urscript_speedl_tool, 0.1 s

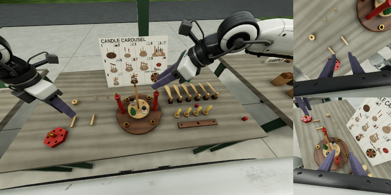R 47 281 310, -56 78 27, 44 0 90, 51. L -329 352 204, 0 100 0, 91 0 -41, 46. Base. Head -6 52. Camera 499, 0 78 62, 100 0 0

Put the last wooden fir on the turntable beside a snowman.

speedl(in_tool([-0.077, 0.248, -0.050, -0.06, -0.14, 0.14]), a=5) # right
rq_move(153) # right
speedl(in_tool([0.000, 0.000, 0.000, 0.00, 0.00, 0.00]), a=5) # left
rq_move(164) # left
set_base([0.000, 0.000, 0.00])
set_head([0.00, 0.00])
